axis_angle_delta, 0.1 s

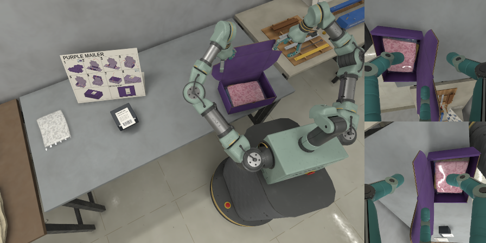R 557 -189 1100, 15 17 -97, -78 63 -1, 78, tips 0 -47 146, 40 23 146, -40 23 146. L 558 159 1099, 15 -17 -97, 78 62 1, 78, tips 0 47 147, 41 -23 147, -40 -23 147. Base. Camera -128 559 1978, 42 -11 -90, -26 -96 0

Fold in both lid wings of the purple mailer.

right position: 0.4 0.4 -2.7; gripper: 7.8; thumb: 0.0 0.0 0.0; index: 0.0 0.0 0.0; middle: 0.0 0.0 0.0
left position: 0.4 -0.6 -2.7; rotation: -0.12 -0.99 0.00 0.7; thumb: 0.0 0.0 0.0; index: 0.0 0.0 0.0; middle: 0.0 0.0 0.0
base: 0.0 0.0 0.0
